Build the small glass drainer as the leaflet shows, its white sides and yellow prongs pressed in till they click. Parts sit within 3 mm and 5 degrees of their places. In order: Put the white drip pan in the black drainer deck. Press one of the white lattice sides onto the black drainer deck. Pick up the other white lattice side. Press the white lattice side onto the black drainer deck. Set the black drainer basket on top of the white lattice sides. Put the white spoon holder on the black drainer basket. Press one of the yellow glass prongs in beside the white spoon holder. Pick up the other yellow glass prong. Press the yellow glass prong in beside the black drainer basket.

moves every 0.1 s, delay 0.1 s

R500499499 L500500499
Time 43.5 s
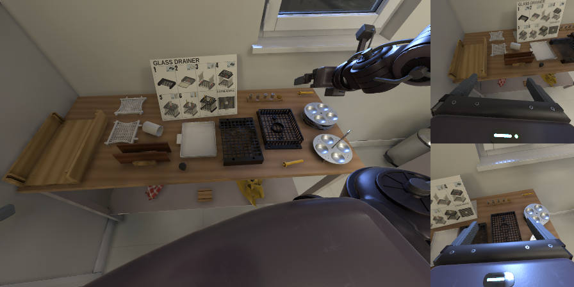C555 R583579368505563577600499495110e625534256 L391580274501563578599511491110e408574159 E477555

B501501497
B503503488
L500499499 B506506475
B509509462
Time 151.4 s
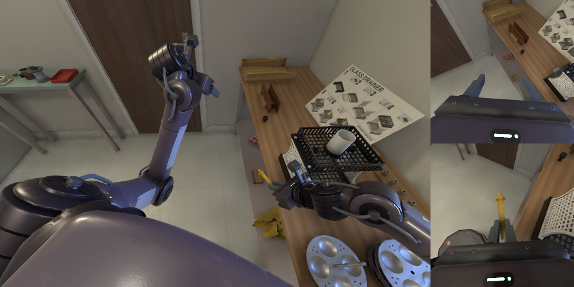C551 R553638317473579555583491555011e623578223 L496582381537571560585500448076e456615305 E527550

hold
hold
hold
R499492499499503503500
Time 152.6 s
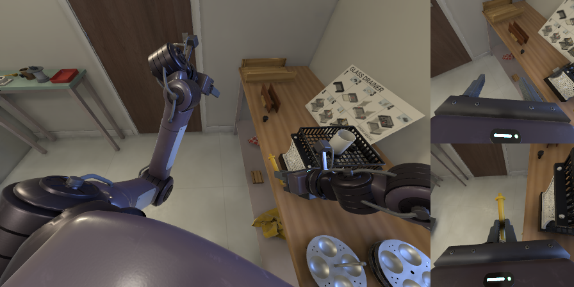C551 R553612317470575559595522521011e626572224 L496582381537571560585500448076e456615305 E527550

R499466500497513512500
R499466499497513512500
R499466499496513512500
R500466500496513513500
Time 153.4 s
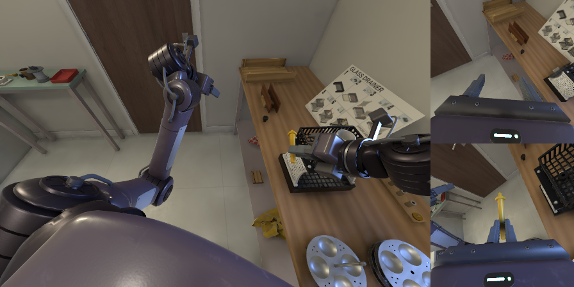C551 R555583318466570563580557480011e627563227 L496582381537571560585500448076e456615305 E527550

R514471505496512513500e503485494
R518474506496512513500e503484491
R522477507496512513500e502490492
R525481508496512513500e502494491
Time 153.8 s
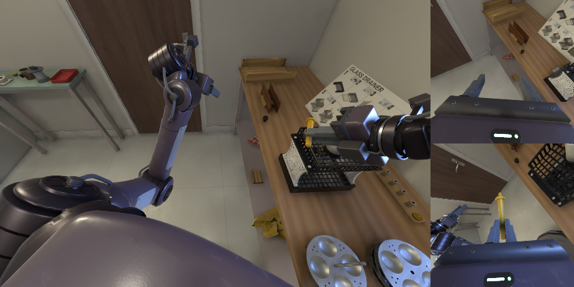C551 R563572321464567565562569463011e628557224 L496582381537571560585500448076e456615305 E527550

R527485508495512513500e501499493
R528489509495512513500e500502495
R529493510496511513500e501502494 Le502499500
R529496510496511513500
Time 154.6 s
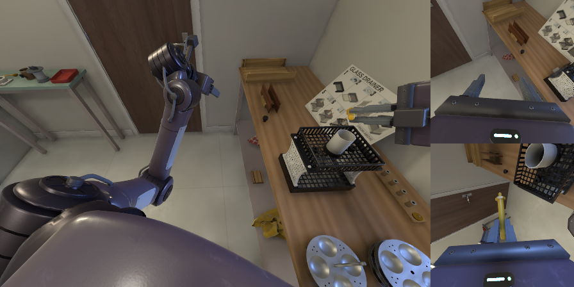C551 R589566330460561568513577438011e628558218 L496582381537571560585500448076e456614305 E527550

R529499510495511514500
R529499510495511514500
R529499510495511514500
R529500510495510514500
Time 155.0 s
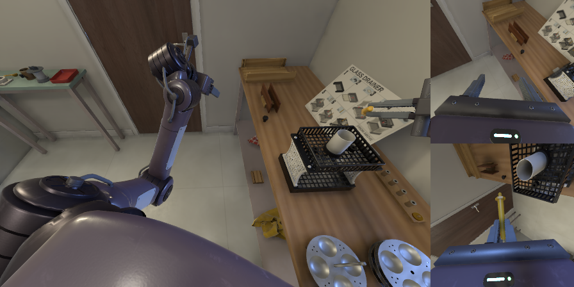C551 R602566335459558570485572432011e628559220 L496582381537571560585500448076e456615305 E527550

R529501509495510514500
R529503510494510514500
R528505510494510514500
R527509509494510514500
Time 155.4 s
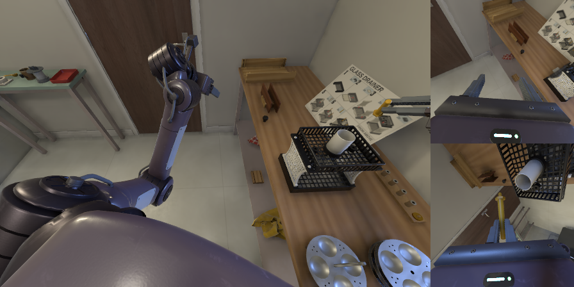C551 R616568340457555572460560430011e628559224 L496582380537571560585500448076e456615305 E527550

R525513508494509514500
R523517508494509514500
R520520507494510514500
R515524505494509514500
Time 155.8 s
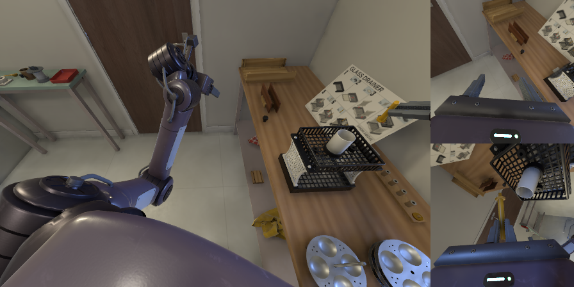C551 R627575344455552573439542433011e626561228 L496582380537571560585500448076e456615305 E527550

R512527504494509514500
R509528503494509514500
R505529502494509515500
R502530501494508515500
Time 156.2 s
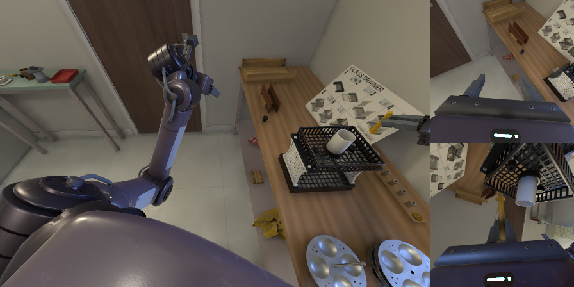C551 R631588346454548574423520439011e625566230 L496582380537571560585500448076e456615305 E527550

R500530499494508514500
R498524499495507511500
R498517499496505508500
R498508499498502505500
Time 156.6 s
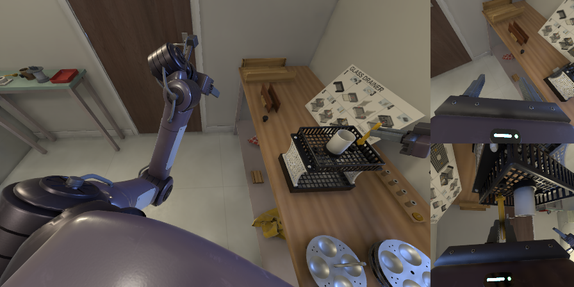C551 R632599346453546575415501447011e624572230 L496582380537571560585500448076e455615305 E527550

hold
hold
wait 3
R497498499
hold
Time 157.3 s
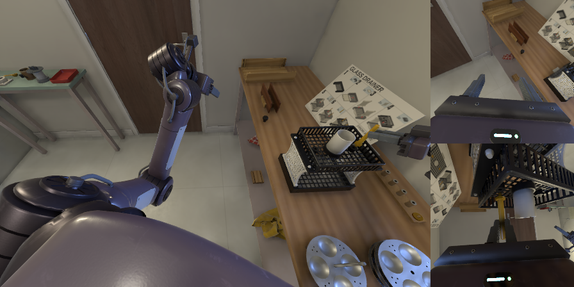C551 R632600346452545575415499447011e624572230 L496582380537571560585500448076e456615305 E527550

hold
hold
R497500499
R497501498500500499500
R497504498
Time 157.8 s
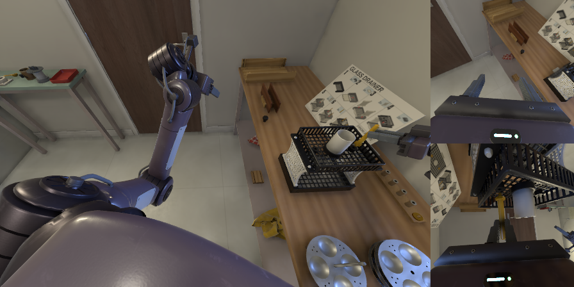C551 R631600346452546575415499447011e624573229 L496582380537571560585500448076e456615305 E527550

R498506499
R498507500
R498507499
hold
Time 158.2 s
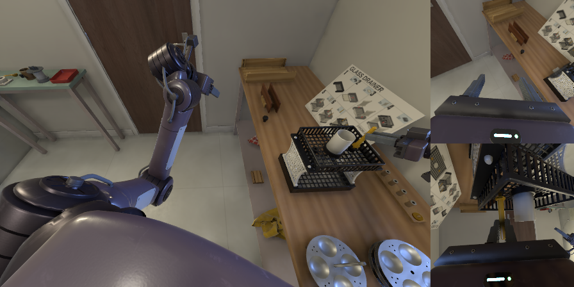C551 R631603346453546575415500447011e623574229 L496582380537571560585500448076e456615305 E527550

hold
hold
R498502499
R498506499
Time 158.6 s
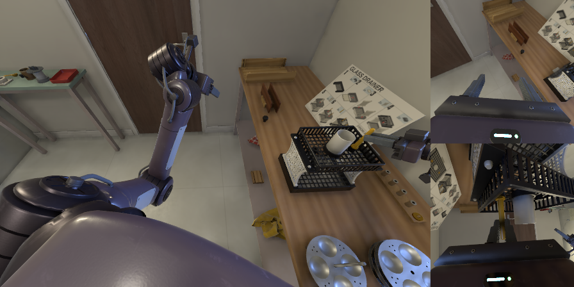C551 R631604346453546575415500447011e623574229 L496582380537571560585500448076e456615305 E527550

R498507499
R498509499
R498513499
R499515499
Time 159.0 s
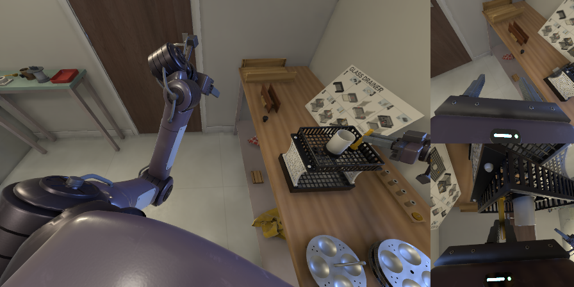C551 R632605346452544576415501447011e624575230 L496582381537571560585500448076e456615305 E527550

R499516499
hold
hold
hold
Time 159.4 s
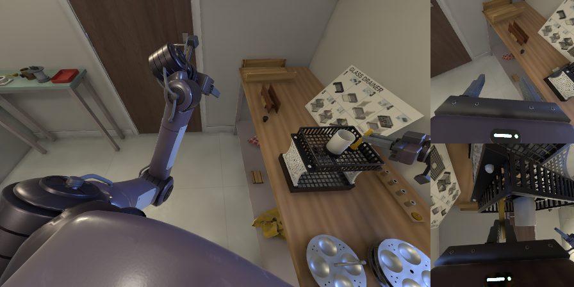C550 R632605347452543577415501447011e624575231 L496582381537571560585500448076e457615306 E527550

R498510498
R498505498
R498500499
R498496498
R498495498
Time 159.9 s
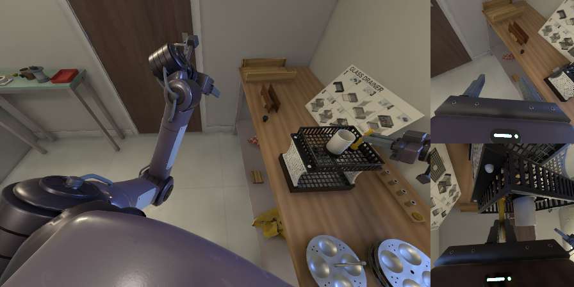C551 R631605346453546575415500447011e623574230 L496582381537571560585500448076e456614305 E527550

hold
hold
hold
R498497499
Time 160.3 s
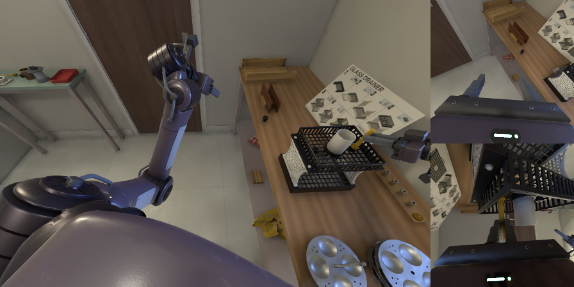C551 R631604345453546575415500447011e623574229 L496582380537571560585500448076e456614305 E527550

R498498499
R498500499
R498501499500500501523
R498501499
hold
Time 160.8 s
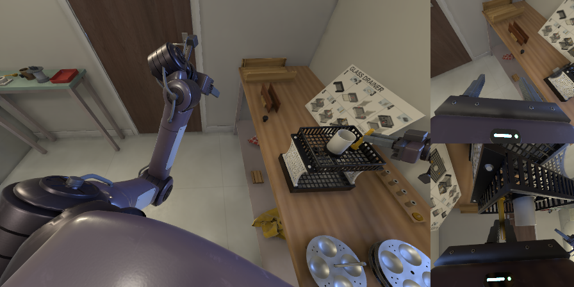C551 R631605346453546575415499447011e623574230 L495582380537571560585500448076e455614305 E527550

hold
hold
hold
hold
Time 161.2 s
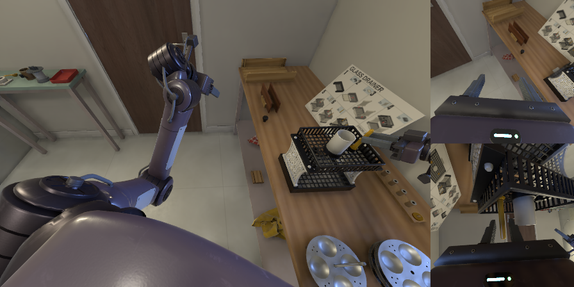C551 R631605346452546575415499447034e623574230 L496582380537571560585500448076e456615305 E527550

hold
R499499498
R502496494
R505492488
R509488482
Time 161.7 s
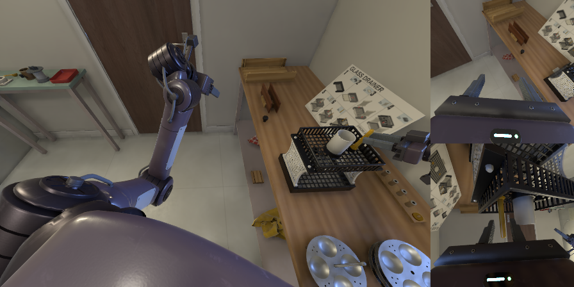C551 R633603343452546575415499447034e624574228 L496582380537571560585500448076e456615305 E527550

R511486478
R510488481
R506492486
R502495493
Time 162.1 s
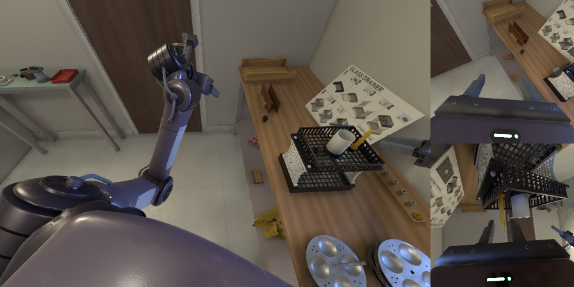C551 R637599336453546575415499447034e625571223 L496582380537571560585500448076e456615305 E527550

hold
hold
hold
E499500
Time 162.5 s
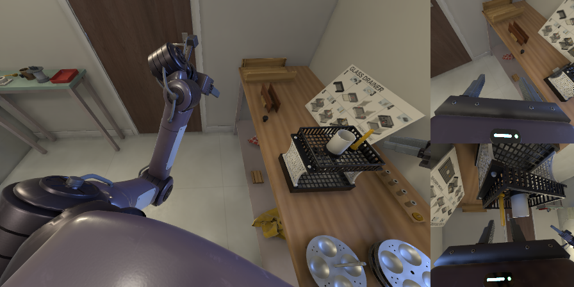C551 R638598335452546575415499447034e626571223 L496582380537571560585500448076e456615305 E527550

E485498
E458494
E424490
E393486
E370484
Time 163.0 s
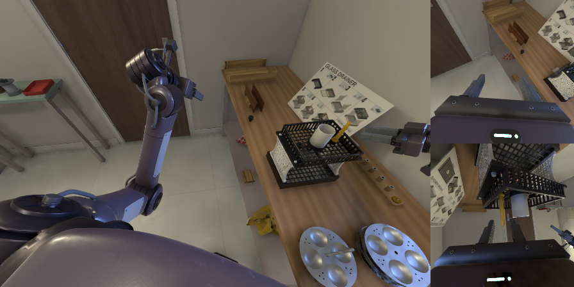C549 R614599361438546564428499431034e625571248 L466582376524571566594500466076e442615294 E515549

E359482
E359483
E372484
E397487
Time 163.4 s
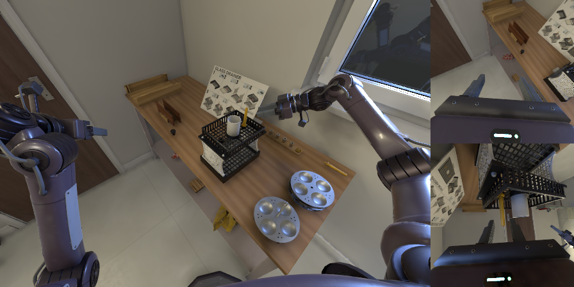C545 R523600401413546517480499402034e596573315 L392583329482571568597500526076e419616248 E480545

E431491
hold
hold
hold
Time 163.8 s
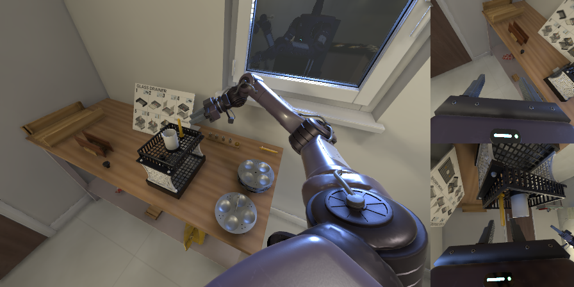C543 R472601399412546491510499401034e568573338 L368584292462571560585500553076e418617222 E463542

hold
hold
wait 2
R507502495503497499500
R514506492507494497500
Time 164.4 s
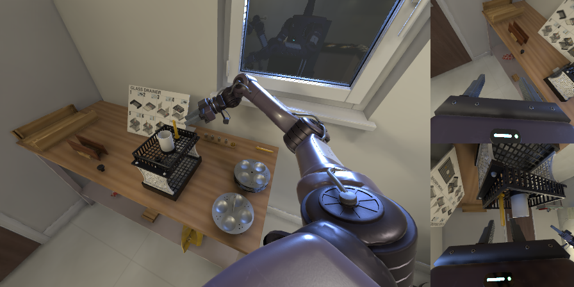C543 R472601398412547489513501401034e567573339 L368584290462571559584500554076e419617222 E462542

R522510489510491496500
R527512487512489496500
R529513487513488496500e515489495
R529514486513488495500e517485496
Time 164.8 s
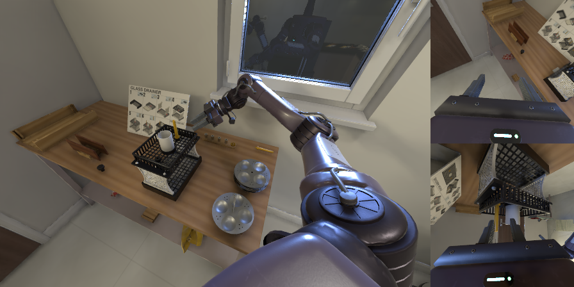C543 R481606395417553485526514405034e574570337 L368584290462571559584500554076e418617222 E462542

R530513487513488495500
R529513487513488495518
R529514487513489495500
R529514487513489495500
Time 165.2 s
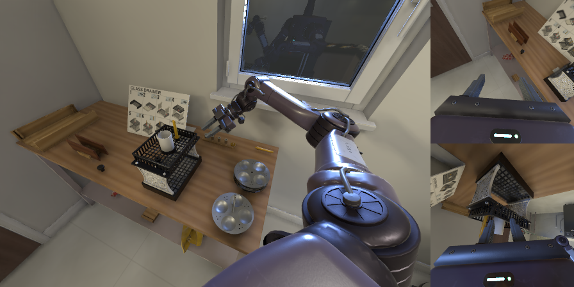C542 R494612390424562482544530416034e582565334 L368584290462571559584500554076e418617222 E462542

R530514487513488495500
R530513488513488495500
R530514490512488495500
R530514491512488495500
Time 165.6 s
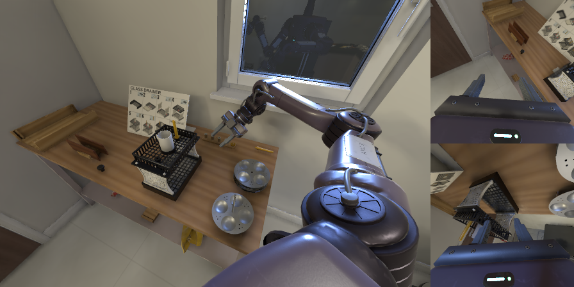C542 R509620385433572483563542435052e589562330 L368584291462571559584500554076e418617222 E462542

R530514493513488495500
R530514495513488496500
R531514497513488496500
R531514500513488495500
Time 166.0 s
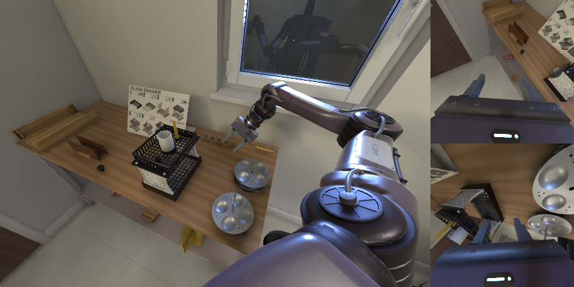C542 R521626383440579485574548454052e595559325 L368584291462571559584500554076e418617222 E462542

R530514503513489495500
R530514504513489495500
R530514506513488495500
R529513509513488495500
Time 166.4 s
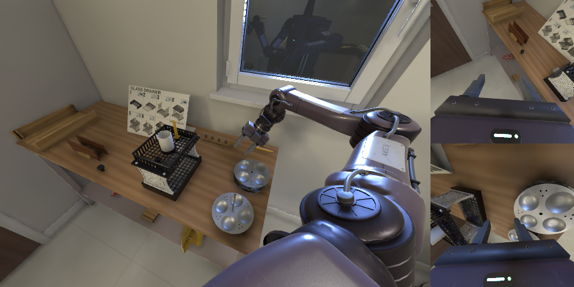C542 R534632385448585492584549478052e598557322 L368584291462571559584500554076e418617222 E462542

R529514511513489495500
R528513512513489495500
R527512515514488495500
R526512516514488496500
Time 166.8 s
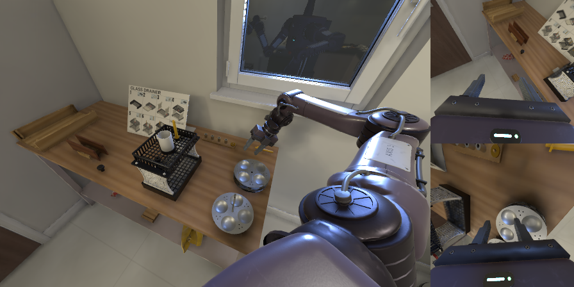C542 R547639391456590501590544503052e599557321 L368584291462571559584500554076e418617222 E462542

R526512517513488496500
R525512518513488495500
R524511519513489495500
R524511519513489495500
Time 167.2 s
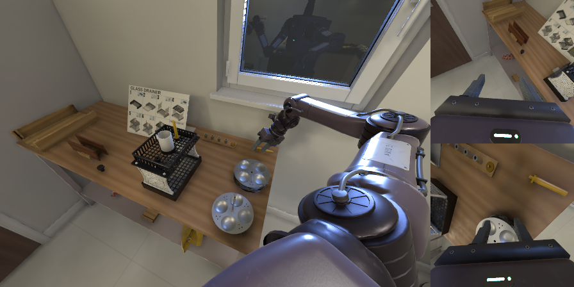C542 R558645399461591511589535528052e599558321 L367584291462571559584500554076e418617222 E462542

R525511518514488495500
R525511518514488495500
R525510519513489495500
R524510518513489495500
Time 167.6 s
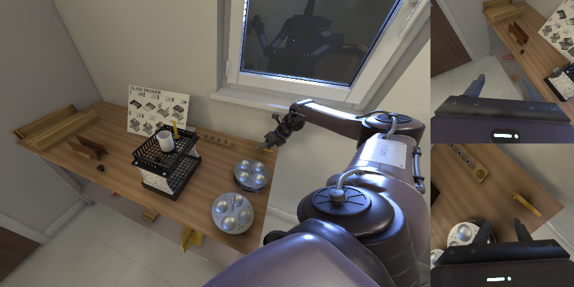C542 R569650408465591523585521549052e598559322 L367584291462571559584500554076e418617222 E462542

R524510518513488496500
R523510518513489496500
R519508515511491496500
R513505509508494497500
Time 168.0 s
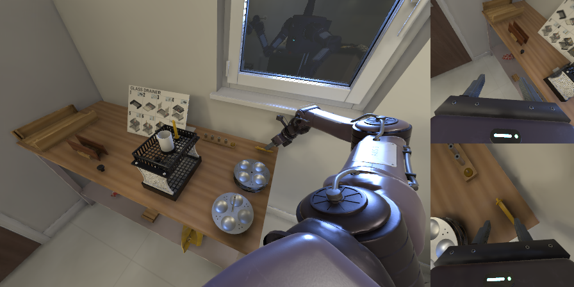C542 R580655417466588533575505565052e596563323 L367584291462571559584500554076e418617222 E462542

R507501504504497498500
R502499500
hold
hold
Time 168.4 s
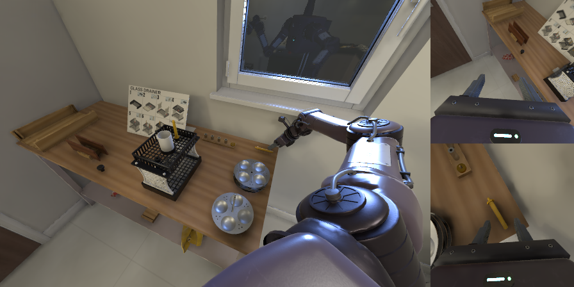C542 R583656419466587536572500569052e595563324 L367584291462571559584500554076e418617222 E462542

hold
hold
R499499498
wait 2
R496506500501501501500
R492514502501502501500
R491519503
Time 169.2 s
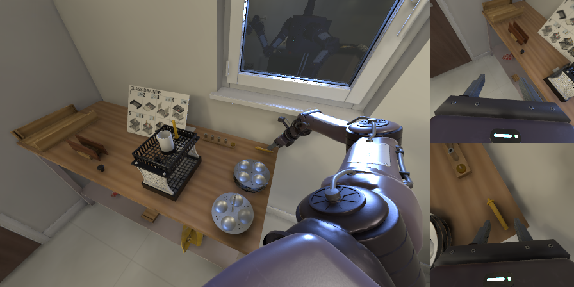C542 R581658420466586537573500568052e594565325 L367584291462571559584500554076e418617222 E462542

R491519504500502500500
R493516503
R495511502
R498505500
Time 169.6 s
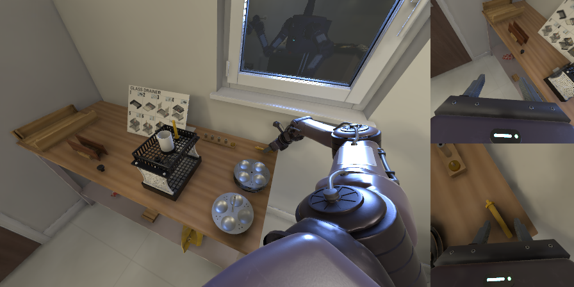C543 R578667422466586538575500566052e589571327 L367584291462571559584500554076e418617222 E462542

hold
hold
R499498498500500500460
R499499498500500500460
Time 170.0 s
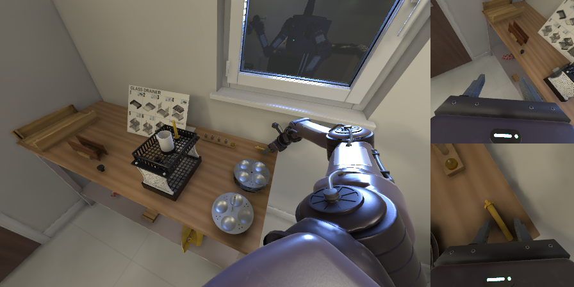C542 R578667422466586538575500566052e589572328 L367584291462571559584500554076e418617222 E462542

R499499498500500500460
R500499498
hold
hold
hold
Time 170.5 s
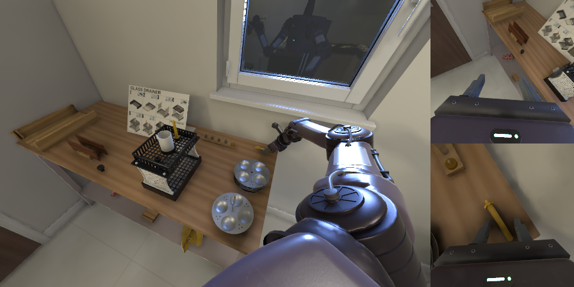C542 R578668422466586537575500566046e588572328 L367584291462571559584500554076e418617222 E462542

R499499498501500500461
hold
R500499498500500500500
hold
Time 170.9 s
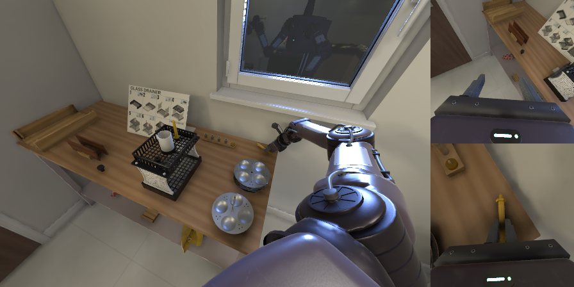C542 R577668422466586538575500566013e589572328 L367584291462571559584500554076e418617222 E462542

hold
hold
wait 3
R499492498
R499484498
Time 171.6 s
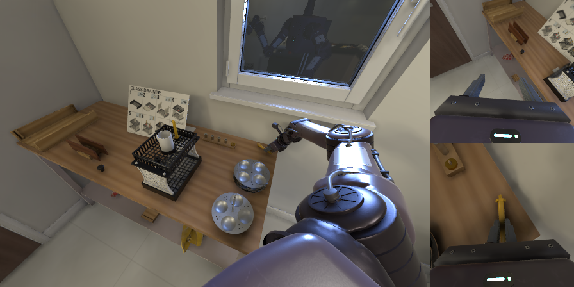C543 R577667422466586538575500567011e589571327 L367584291462571559584500554076e418617222 E462542

R501475498
R500471498
R500474498
R500481498
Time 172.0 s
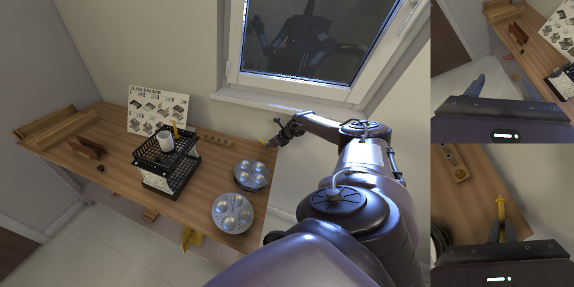C542 R577656422466586538575500566011e594565325 L367584291462571559584500554076e418617222 E462542

R500490498
hold
hold
hold
B500501500
